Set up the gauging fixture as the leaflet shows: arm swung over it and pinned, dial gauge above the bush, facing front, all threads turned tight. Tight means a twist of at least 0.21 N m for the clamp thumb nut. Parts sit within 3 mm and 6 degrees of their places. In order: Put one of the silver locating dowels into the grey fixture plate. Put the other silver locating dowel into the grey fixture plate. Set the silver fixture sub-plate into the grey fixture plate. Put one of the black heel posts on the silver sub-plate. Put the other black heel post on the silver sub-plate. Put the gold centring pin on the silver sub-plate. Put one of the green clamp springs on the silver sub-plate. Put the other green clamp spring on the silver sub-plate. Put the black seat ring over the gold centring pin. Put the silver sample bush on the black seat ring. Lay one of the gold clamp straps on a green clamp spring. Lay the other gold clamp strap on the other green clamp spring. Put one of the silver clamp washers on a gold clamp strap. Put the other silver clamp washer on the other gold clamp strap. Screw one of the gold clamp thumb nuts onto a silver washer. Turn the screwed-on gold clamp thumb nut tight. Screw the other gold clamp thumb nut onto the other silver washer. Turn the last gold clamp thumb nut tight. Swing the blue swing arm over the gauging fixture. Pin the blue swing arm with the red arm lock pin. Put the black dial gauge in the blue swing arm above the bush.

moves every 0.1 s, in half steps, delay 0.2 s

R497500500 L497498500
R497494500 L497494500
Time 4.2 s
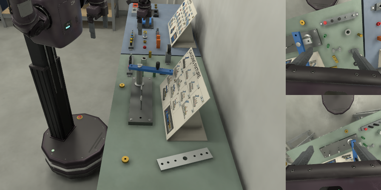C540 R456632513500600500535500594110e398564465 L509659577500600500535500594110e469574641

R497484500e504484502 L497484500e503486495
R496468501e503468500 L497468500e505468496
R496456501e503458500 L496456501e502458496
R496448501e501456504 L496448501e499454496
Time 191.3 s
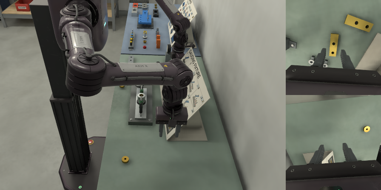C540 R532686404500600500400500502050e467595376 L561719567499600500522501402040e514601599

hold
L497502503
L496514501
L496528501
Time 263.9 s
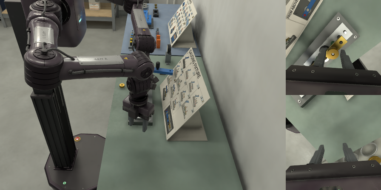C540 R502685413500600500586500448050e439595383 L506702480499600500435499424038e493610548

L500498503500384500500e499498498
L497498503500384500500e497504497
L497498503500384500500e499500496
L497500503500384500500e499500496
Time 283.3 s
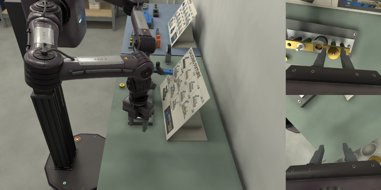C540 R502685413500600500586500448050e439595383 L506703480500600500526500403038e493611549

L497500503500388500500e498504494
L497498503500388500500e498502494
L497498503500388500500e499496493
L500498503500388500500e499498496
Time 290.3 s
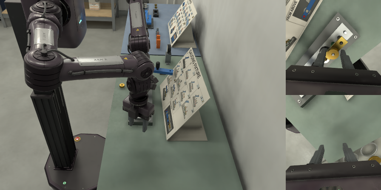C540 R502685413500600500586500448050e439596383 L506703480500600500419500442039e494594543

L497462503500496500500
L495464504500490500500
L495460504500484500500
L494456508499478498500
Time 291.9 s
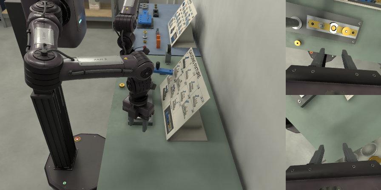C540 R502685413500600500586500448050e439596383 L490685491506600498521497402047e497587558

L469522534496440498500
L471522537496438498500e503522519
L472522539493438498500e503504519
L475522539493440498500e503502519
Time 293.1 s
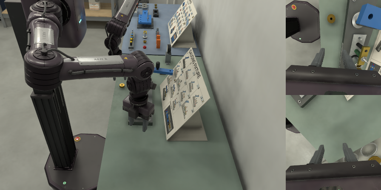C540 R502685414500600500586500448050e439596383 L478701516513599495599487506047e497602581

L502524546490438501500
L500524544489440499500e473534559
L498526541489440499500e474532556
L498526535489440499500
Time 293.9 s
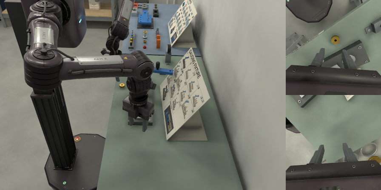C540 R502685414500600500586500448050e439596383 L478712532518598495555494583047e486614602

L501518510493468498500e489510512
L499516506494476499500
L498512504496486501500
L497508503497492500500
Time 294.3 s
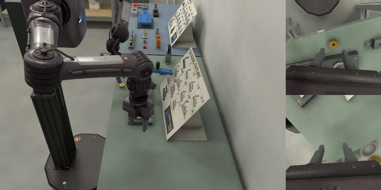C540 R502685414500600500586500448050e439596383 L479716534520598494533499594047e483618606

L497504503500496500500
L498500501500498500500
hold
hold
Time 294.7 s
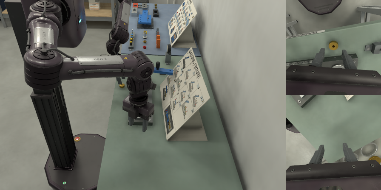C540 R502685413500600500586500448050e439596383 L479718534520598494529500596047e483619606

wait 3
L500500503
hold
L498500501
hold
hold
L497518503
L497536503
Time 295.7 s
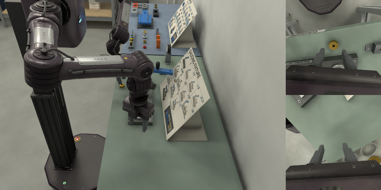C540 R502685414500600500586500448050e439596383 L479718534520598494529500596047e483619606

L497540503
L497534503500500500460
L497522503500500500460
L497510500499500498460
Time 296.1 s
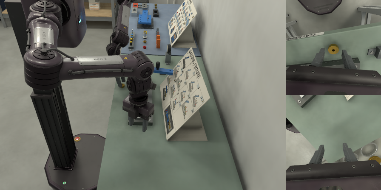C540 R502685414500600500586500448050e439596383 L479725534520598494529500596047e481622605

hold
hold
L497498503498500501469
hold
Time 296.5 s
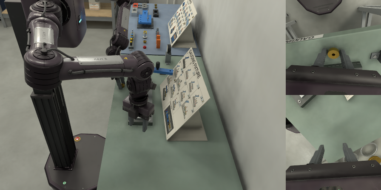C540 R502685413500600500586500448050e439596383 L478727534521598494529500596028e481623605

L498498501500500500500
hold
hold
hold
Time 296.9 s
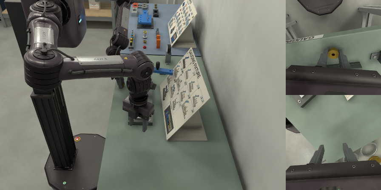C540 R502685414500600500586500448050e439596383 L478727534520598494529500596027e481623605

hold
L498482504e507486499
L500460503
L500434503
L501412504
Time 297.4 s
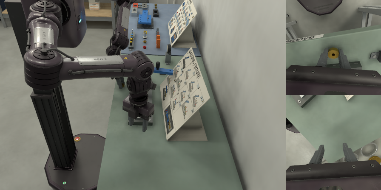C540 R502685414500600500586500448050e439596383 L478724534520598494529500596027e482620606

L506396508500502500500e512450508
L511388509e517436504
L519388513503502500500e515432508
L528390518e510414515
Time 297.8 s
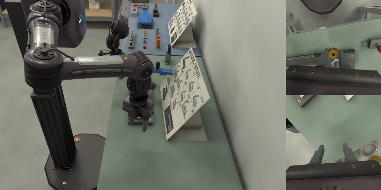C540 R502685414500600500586500448050e439596383 L480704535520598493530501595027e484610609

L539396528e495400528
Re506502501 L554408536500502500500e473404543
L571434545e459438550
L585462552500502500500e453474553
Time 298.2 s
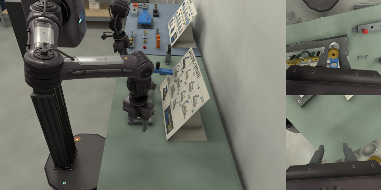C540 R502685413500600500586500448050e439595383 L487681539520598494531500595027e482590615

L595488548500502500500e467494535
L595510538500502500500e489502512
L579522504502502499500
L557528468502502499500
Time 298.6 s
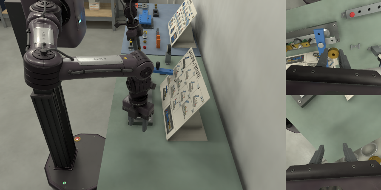C540 R502684414500600500586500448050e439596383 L506675550519598493533500595027e475587622

L528530430500502497500
L502530402499502498500
L484528391499502498500e560520406
L474526391499504498500e551518402
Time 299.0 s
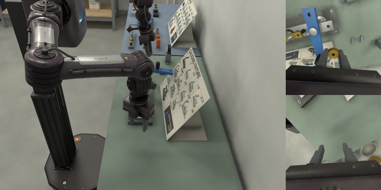C540 R502685414500600500586500448050e438596383 L517681540519598493534500594027e486591609

L471528394e543522402
L474528400e532526398
L477528413500502500500e522534414
L481528430e512538433
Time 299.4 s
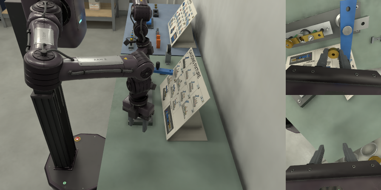C540 R502684413500600500586500448050e438596383 L513688516520598493536500593027e496595587

L486524455
L491518476
L495510491
hold
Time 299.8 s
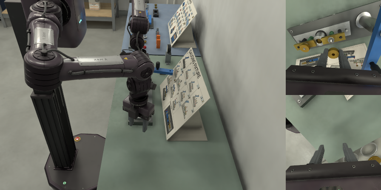C540 R502685413500600500586500448050e439596383 L510694502519598493537499593027e497602576

hold
hold
L497498503
L493500504
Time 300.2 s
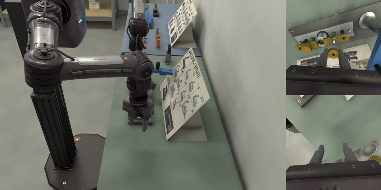C540 R502685414500600500586500448050e439596383 L510695501520598493537500593027e497602575

L490502506
L488502507
L488502507
L488502507
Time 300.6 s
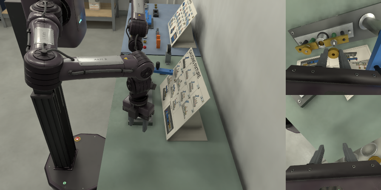C540 R502685413500600500586500448050e439596383 L508696502520598493537500593027e497602576

L491504505
L495508504
L497510503
L498508501
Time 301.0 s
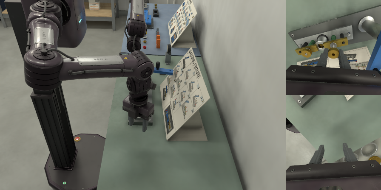C540 R502685413500600500586500448050e439596383 L507697502520598493537499593027e497603576

L498508501
L497510503
L497510503
L498508501
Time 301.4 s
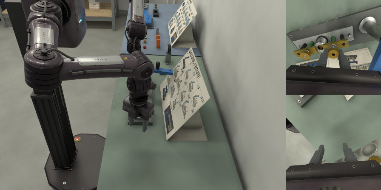C540 R502685413500600500586500448050e439596383 L507700502519598493537499593027e497605576

L498510501
L497508503
hold
hold
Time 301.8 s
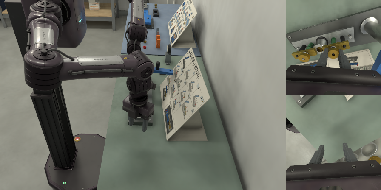C540 R502685413500600500586500448050e439596383 L507702502520598493537500593027e497606576

L497500503500500500511
hold
hold
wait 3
L498498501501500504500
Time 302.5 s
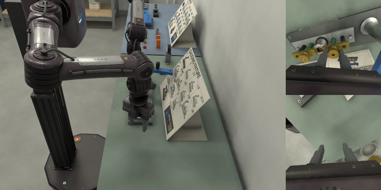C540 R502685413500600500586500448050e439596383 L507702502519598493537499593038e497606576

L497498503504500515500
L497498503508500522500
L497498503509500524500
L497498503507500518462
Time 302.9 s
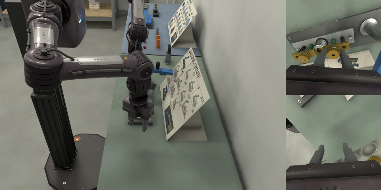C540 R502685414500600500586500448050e439596383 L507702503512599495537500593038e497606574

L497500503503500510500
L497500503502500506500e501496486
L497498503e501496492
Le501496494
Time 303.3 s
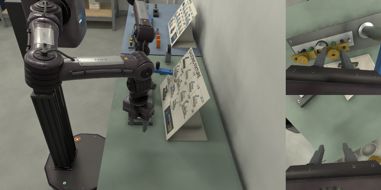C540 R502685413500600500586500448050e439596383 L506702503500600500537500593038e497606571

hold
hold
hold
hold
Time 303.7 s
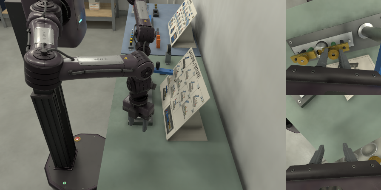C540 R502685413500600500586500448050e439596383 L506702503500600500537500593027e497606570

L500498503500548500500
L500498503499594498500
L500498503499610498500e506464485
L498498501500610500500
L498498501500612500500
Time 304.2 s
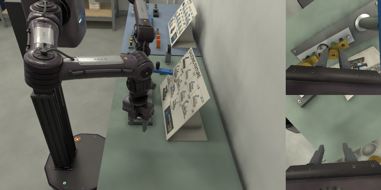C540 R502685413500600500586500448050e439596383 L506702503500600500574500567027e498601569

L498498501499612498500
L498498501500612500500e501464476
L498498501500612500500
L498498501500610500500
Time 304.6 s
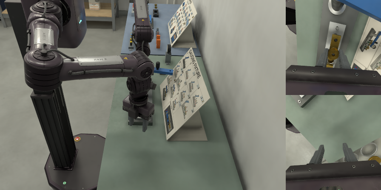C540 R502685414500600500586500448050e439596383 L507702503500600500599500489027e498593565

L498498501500610500500e497464474
L497498503498612501500
L496498501500612500500e493462470
L497498503500612500500
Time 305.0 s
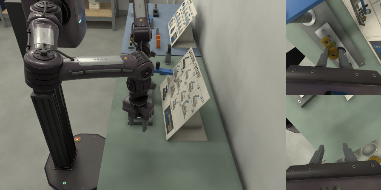C540 R502685414500600500586500448050e439595383 L507702503500600500557500418027e498586560

L497498503500612500500e496488485
L497498503500612500500e499500496
L495498504500610500500e500506497
L495498504500610500500e501506502
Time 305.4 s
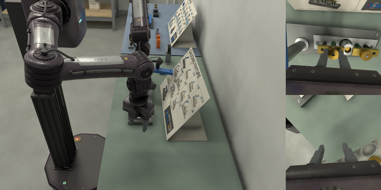C540 R502685413500600500586500448050e439596383 L507702502500600500476500403027e497581557

L495498504500612500500e500504497
L495498504500612500500e500504497
L495498504500612500500e500504497
L495498504500612500500e499500496
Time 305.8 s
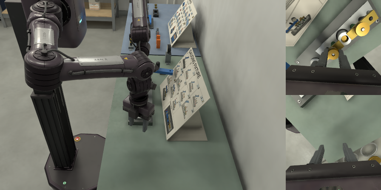C540 R502685413500600500586500448050e438596383 L507702502500600500411500454027e497582557

L497498505500610500500e500506497
L497498505500612500500e500504497
L497498505500612500500e498498491
L498498504500610500500
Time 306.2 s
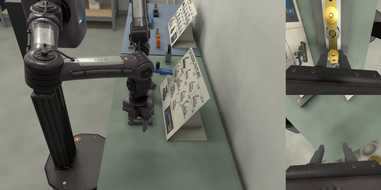C540 R502685413500600500586500448050e439596383 L506702502500600500407500536027e497581557

L498498504500602500511
L498498504500564500500
L498498504500524500500
hold
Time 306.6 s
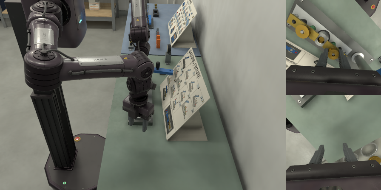C540 R502685413500600500586500448050e439596383 L506702502500600500459500591027e495577553

hold
hold
L498498501500490500500
L497498500500450500500
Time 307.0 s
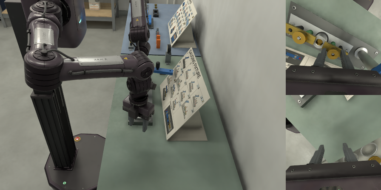C540 R502685414500600500586500448050e439596383 L506702503500600500463500593038e495577553

L497500500500408500500
L500500503500388500500
L500498503500384500500
L498498504500384500500
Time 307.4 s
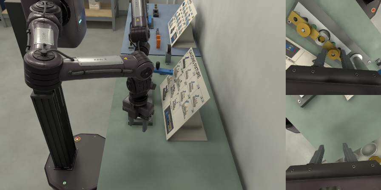C540 R502685413500600500586500448050e439596383 L506702502500600500425500566038e497583558

L497500503502384499500
L498500501502384499500
L498498501500384500500
L497498503500384500500
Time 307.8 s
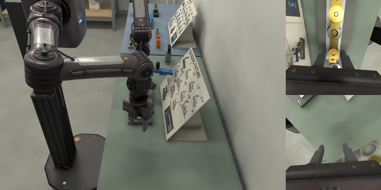C540 R502685414500600500586500448050e438596383 L506702502500600500401500483038e498592564

L497500503500384500500
L500500503500384500500
L497498503500384500500
L497498503502384499500
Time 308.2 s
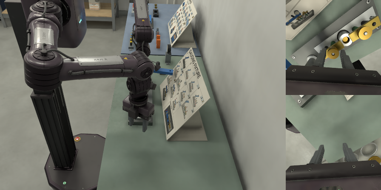C540 R502685413500600500586500448050e439596383 L507702502499600500451500413038e498600568

L498500501502386499500e495528504
L498500501500386500500e497516503
L497498503500384500500e499506498
L497498503500384500500e500498497
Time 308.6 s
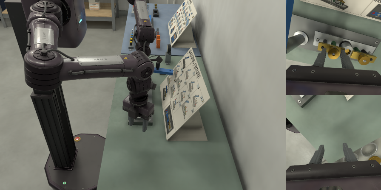C540 R502685413500600500586500448050e438596383 L507702502500600500536500407038e497606570

L497498503500384500500e499506498
L498498501500384500500e499506496
L498498501500384500500e499506496
L497500503500384500500e501500494
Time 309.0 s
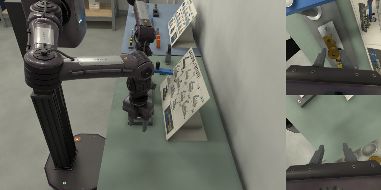C540 R502685413500600500586500448050e439596383 L507702503500600500595500469038e497607571

L497500503500384500500e501500494
L497498503500384500500e501500494
L497498503500384500462
L497498503500384500500e496522501
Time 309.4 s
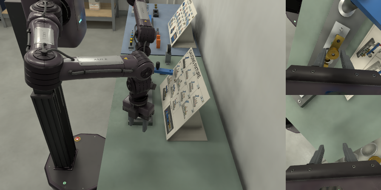C540 R502685413500600500586500448050e439596383 L507702502500600500584500554038e497607571

L497500503500392500500e499506496
L500500503500434500500
L498500501500478500500
L500500503500496500500
